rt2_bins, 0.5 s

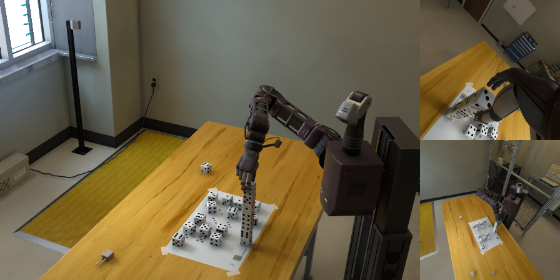R 388 -10 262, 0 -1 -100, 46 89 0, 56, tips 13 5 105, 20 74 106, 5 74 105, -9 34 55, -19 34 49. Base. Camera 661 1537 1261, -7 -88 -47, -100 7 2

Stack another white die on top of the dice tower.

0 185 106 130 129 129 114 77 128 128 128 128 128 128 128 128 128 128 128 128 128 127 129 128 128 128
